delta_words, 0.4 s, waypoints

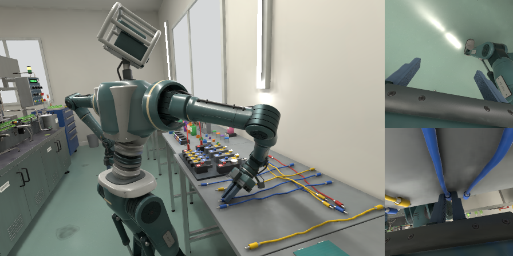R 108 467 751, -70 67 -25, 34 0 -94, 12. L -515 542 1188, 1 100 -1, 73 -2 -68, 110. Base. Camera 1332, -1 22 97, 100 6 0

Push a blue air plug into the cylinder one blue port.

R right 17 up 70 away 21 tipaway 1 cw 9 tipright 3 close 12 L up 1 tipaway 1 tipleft 1 B500500500
